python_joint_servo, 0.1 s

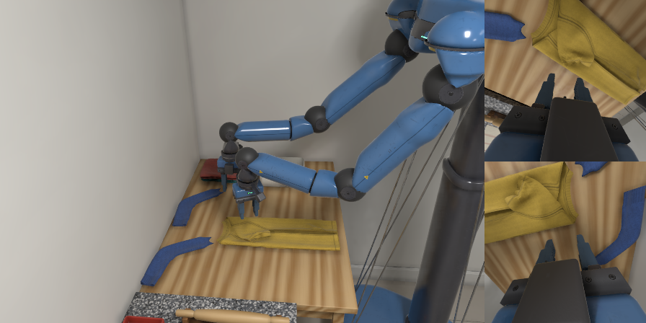R joints -11 42 49 5 -91 -77, 662 -84 151, 1 9 -100, 100 -3 0, 44. L joints -15 27 76 5 -100 -52, 583 66 148, 3 -9 -100, -92 -38 1, 40. Torso joints 759. Base. Camera 443 1123 937, 13 -87 -48, -99 -12 -5
right.servo_j([-0.191, 0.742, 0.861, 0.085, -1.580, -1.344])
right.gripper.move(0.044)
left.servo_j([-0.256, 0.465, 1.332, 0.080, -1.748, -0.907])
left.gripper.move(0.040)
torso.move(0.759)
base.move(0.000, 0.000, 0.000)

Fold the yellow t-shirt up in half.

right.servo_j([-0.210, 0.775, 0.801, 0.085, -1.554, -1.353])
left.servo_j([-0.247, 0.541, 1.212, 0.083, -1.705, -1.032])
left.gripper.move(0.043)
